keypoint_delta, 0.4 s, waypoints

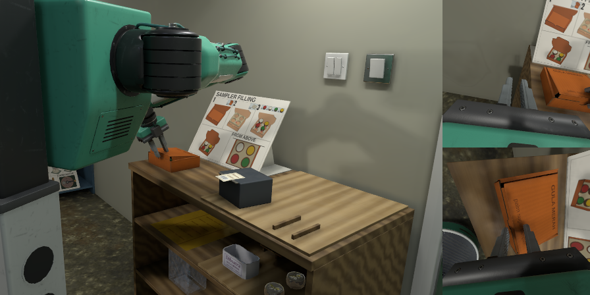R -211 352 1324, 31 91 26, 70 -41 58, 28. L -355 326 1453, 72 32 62, 66 -1 -75, 16. Base. Camera 1216, 1 24 97, 100 -3 0

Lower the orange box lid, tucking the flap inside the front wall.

R499501499475509480503502503 L499500500 B500500500
